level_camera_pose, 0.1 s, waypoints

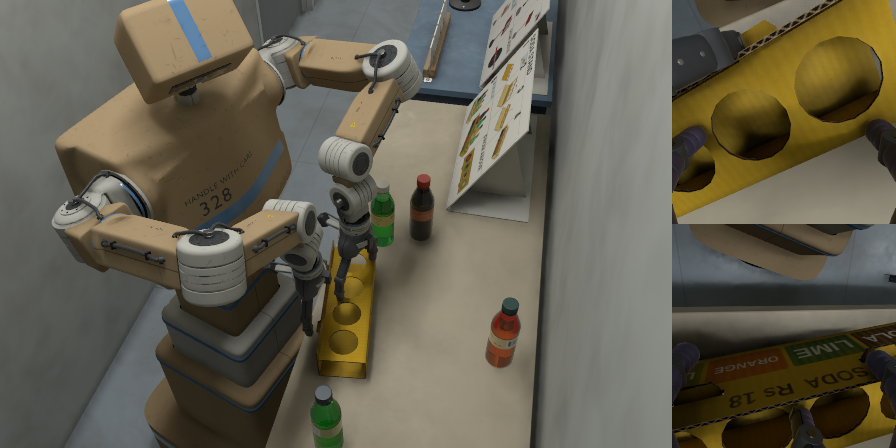R -88 1075 834, 5 97 22, 24 -23 94, 115, tips 0 -67 146, 0 65 147. L -6 1064 888, 0 100 -1, 54 0 84, 110, tips 0 64 146, 0 -62 147. Base. Camera 1916, -3 72 70, 100 5 0
R478769458505597522524477594115t500500500i500500500 L498766472500600499554500584110t500500500i500500500 B500500500

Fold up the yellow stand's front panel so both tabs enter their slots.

R479769458505598521527479594114t500501500i500499500 L498768472499600499554501584095t500492502i500502500
